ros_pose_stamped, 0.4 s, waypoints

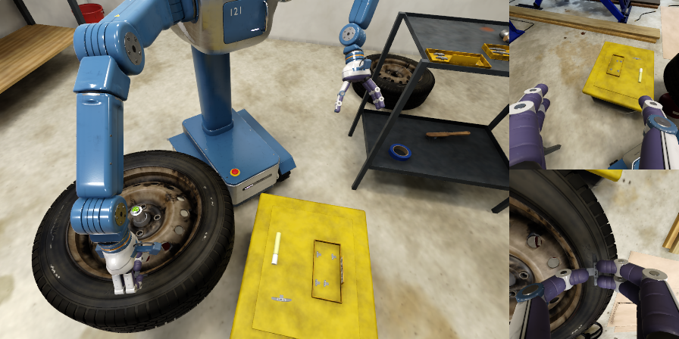R 598 -588 588, 13 -8 -99, 87 -47 15, 9, tips 0 -16 130, 12 11 131, -12 11 131. L 523 233 715, 69 -32 -65, -46 -89 -5, 126, tips 0 75 145, 12 -74 147, -12 -74 147. Camera 914 -479 1239, -52 38 -77, 56 83 3
right_pose: {position: {x: 0.5983, y: -0.5882, z: 0.5877}, orientation: {x: 0.856, y: 0.511, z: 0.033, w: 0.069}}
right_gripper: {position: 0.0092}
right_thumb: {thumb_x: 0.0000, thumb_y: -0.0156, thumb_z: 0.1298}
right_index: {index_x: 0.0115, index_y: 0.0107, index_z: 0.1309}
right_middle: {middle_x: -0.0115, middle_y: 0.0107, middle_z: 0.1309}
left_pose: {position: {x: 0.5232, y: 0.2335, z: 0.7151}, orientation: {x: 0.880, y: -0.226, z: 0.410, w: 0.078}}
left_gripper: {position: 0.1261}
left_thumb: {thumb_x: 0.0000, thumb_y: 0.0751, thumb_z: 0.1454}
left_index: {index_x: 0.0115, index_y: -0.0741, index_z: 0.1465}
left_middle: {middle_x: -0.0115, middle_y: -0.0741, middle_z: 0.1465}

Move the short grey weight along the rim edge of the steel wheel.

right_pose: {position: {x: 0.5981, y: -0.5882, z: 0.5969}, orientation: {x: 0.856, y: 0.511, z: 0.033, w: 0.069}}
right_gripper: {position: 0.0000}
right_thumb: {thumb_x: 0.0000, thumb_y: -0.0094, thumb_z: 0.1264}
right_index: {index_x: 0.0115, index_y: 0.0063, index_z: 0.1284}
right_middle: {middle_x: -0.0115, middle_y: 0.0063, middle_z: 0.1284}
left_pose: {position: {x: 0.5237, y: 0.2338, z: 0.7250}, orientation: {x: 0.880, y: -0.226, z: 0.410, w: 0.078}}
